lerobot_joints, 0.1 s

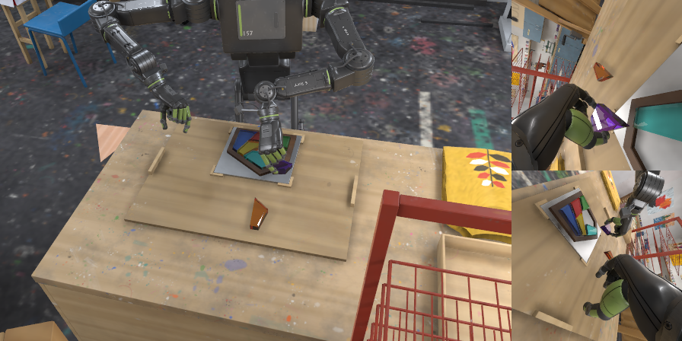R joints 76 84 -85 124 90 -40 -47, 422 -279 142, 42 -11 -90, 25 97 0, 36, tips 15 12 124, 15 82 125, 6 44 74, -10 40 66, -21 39 59. L joints 77 18 -93 96 34 -87 59, 536 49 84, 11 39 -91, -97 26 0, 31, tips 15 -14 124, 14 -77 125, 6 -45 63, -10 -43 56, -22 -42 51. Torso joints 453. Base. Camera 1580 54 1111, -70 -5 -71, -3 100 -4
{"right_j1.pos": 76.3, "right_j2.pos": 84.4, "right_j3.pos": -84.8, "right_j4.pos": 124.3, "right_j5.pos": 89.6, "right_j6.pos": -40.2, "right_j7.pos": -46.7, "right_grip.pos": 37, "right_thumb_x.pos": 15.3, "right_thumb_y.pos": 12.0, "right_thumb_z.pos": 124.1, "right_index_x.pos": 15.0, "right_index_y.pos": 82.0, "right_index_z.pos": 125.4, "right_middle_x.pos": 6.4, "right_middle_y.pos": 43.7, "right_middle_z.pos": 74.1, "right_ring_x.pos": -10.1, "right_ring_y.pos": 40.3, "right_ring_z.pos": 66.3, "right_little_x.pos": -21.1, "right_little_y.pos": 39.3, "right_little_z.pos": 59.3, "left_j1.pos": 77.4, "left_j2.pos": 17.7, "left_j3.pos": -93.2, "left_j4.pos": 95.7, "left_j5.pos": 33.8, "left_j6.pos": -87.3, "left_j7.pos": 59.2, "left_grip.pos": 33, "left_thumb_x.pos": 15.0, "left_thumb_y.pos": -14.4, "left_thumb_z.pos": 124.3, "left_index_x.pos": 14.2, "left_index_y.pos": -77.1, "left_index_z.pos": 125.3, "left_middle_x.pos": 6.4, "left_middle_y.pos": -44.7, "left_middle_z.pos": 62.7, "left_ring_x.pos": -10.0, "left_ring_y.pos": -42.9, "left_ring_z.pos": 55.9, "left_little_x.pos": -21.7, "left_little_y.pos": -41.5, "left_little_z.pos": 51.2, "t1.pos": 452.7, "forward.pos": 0.0, "left.pos": 0.0, "turn_left.pos": 0.0}

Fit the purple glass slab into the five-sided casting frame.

{"right_j1.pos": 76.3, "right_j2.pos": 84.4, "right_j3.pos": -84.8, "right_j4.pos": 124.3, "right_j5.pos": 89.6, "right_j6.pos": -40.2, "right_j7.pos": -46.7, "right_grip.pos": 37, "right_thumb_x.pos": 14.9, "right_thumb_y.pos": 11.4, "right_thumb_z.pos": 124.1, "right_index_x.pos": 15.0, "right_index_y.pos": 82.0, "right_index_z.pos": 125.5, "right_middle_x.pos": 6.5, "right_middle_y.pos": 43.8, "right_middle_z.pos": 73.9, "right_ring_x.pos": -10.1, "right_ring_y.pos": 40.3, "right_ring_z.pos": 65.9, "right_little_x.pos": -21.6, "right_little_y.pos": 39.5, "right_little_z.pos": 58.8, "left_j1.pos": 77.9, "left_j2.pos": 13.9, "left_j3.pos": -94.5, "left_j4.pos": 97.4, "left_j5.pos": 36.1, "left_j6.pos": -97.5, "left_j7.pos": 70.2, "left_grip.pos": 17, "left_thumb_x.pos": 15.3, "left_thumb_y.pos": -32.0, "left_thumb_z.pos": 121.2, "left_index_x.pos": 16.4, "left_index_y.pos": -59.4, "left_index_z.pos": 122.1, "left_middle_x.pos": 6.4, "left_middle_y.pos": -44.2, "left_middle_z.pos": 63.4, "left_ring_x.pos": -10.3, "left_ring_y.pos": -42.4, "left_ring_z.pos": 56.0, "left_little_x.pos": -21.1, "left_little_y.pos": -41.0, "left_little_z.pos": 51.5, "t1.pos": 452.8, "forward.pos": 0.0, "left.pos": 0.3, "turn_left.pos": 0.0}
